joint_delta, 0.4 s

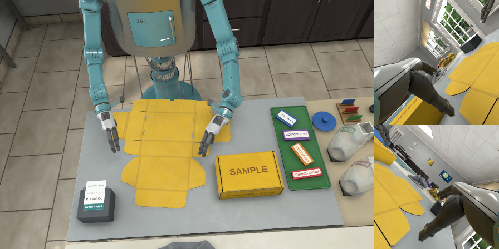R joints 24 13 -17 90 15 -30 2, 631 -153 866, 56 16 -81, 78 23 58, 96, tips 15 -12 123, 21 106 124, 4 106 125. L joints 34 20 -13 72 70 -33 -48, 666 220 866, 51 -28 -81, -71 39 -58, 96, tips 15 12 123, 21 -106 124, 4 -106 125. Torso joints 306. Base. Camera 1242 185 1950, -53 -3 -84, 2 100 -5

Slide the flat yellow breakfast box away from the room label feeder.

R482489484448491570494500i500500500m500500500 L475492513452589523379500i500500500m500500500 B500500500
